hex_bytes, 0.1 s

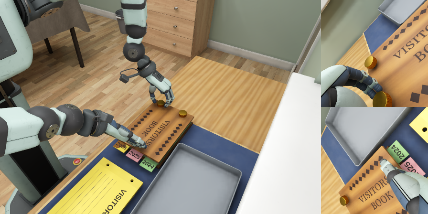R -53 449 433, 69 3 72, 22 94 -26, 26, tips 47 87 62, 22 121 81, 4 129 85, -15 121 82. L 2 526 590, 0 100 -1, -93 0 36, 32, tips 12 -17 105, 20 -62 105, 5 -61 106, -9 -33 55. Base. Camera 595, 0 68 73, 100 -1 0

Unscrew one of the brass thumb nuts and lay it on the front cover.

800800800800800800A6F800800800800800800800800800800800800800800800800800800AAC7FE7D080680181780D800834800800800800800800800
